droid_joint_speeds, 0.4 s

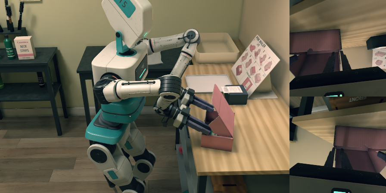R joints 108 8 -138 129 -159 91 147, 499 -86 99, 91 0 -41, 2 100 6, 22. L joints 107 12 -139 131 -160 93 146, 497 109 100, 91 3 -40, -6 100 -6, 22. Torso joints 339. Base. Camera 563 -1318 1031, -25 82 -52, 96 28 -3

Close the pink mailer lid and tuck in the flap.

[0.13, 0.01, 0.11, 0.23, 0.18, 0.08, -0.02, 0.83, 0.10, 0.04, 0.12, 0.23, 0.18, 0.09, -0.04, 1.00, 0.001, 0.000, 0.000, 0.000]
